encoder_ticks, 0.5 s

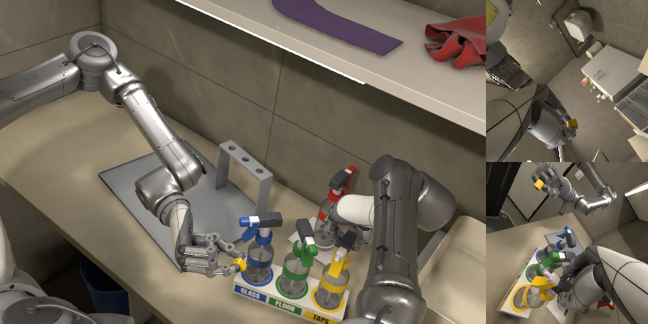R joints 78 66 -64 85 126 -72 -80, 694 -268 234, 25 7 -96, -29 96 -1, 17, tips 15 31 134, 25 65 135, 6 65 135, -11 47 60. L joints 88 37 -94 109 -112 -25 102, 453 -199 275, 50 -86 10, 86 50 5, 2, tips 16 -38 134, 17 -63 135, 7 -49 68, -11 -47 60. Torso joints 713. Base. Camera 29 -606 976, 55 55 -63, 75 -65 10
2936,2796,1318,3013,3481,1231,1141,17,15,31,134,25,65,135,6,65,135,-11,47,60,3051,2471,978,3285,771,1759,3208,2,16,-38,134,17,-63,135,7,-49,68,-11,-47,60,713,0,0,2048

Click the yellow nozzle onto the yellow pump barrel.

2937,2795,1318,3013,3481,1231,1142,1,23,62,122,23,48,128,6,51,129,-11,46,60,2985,2387,1110,3273,698,2155,2875,0,18,-67,122,22,-36,122,7,-49,68,-12,-47,60,713,0,0,2048
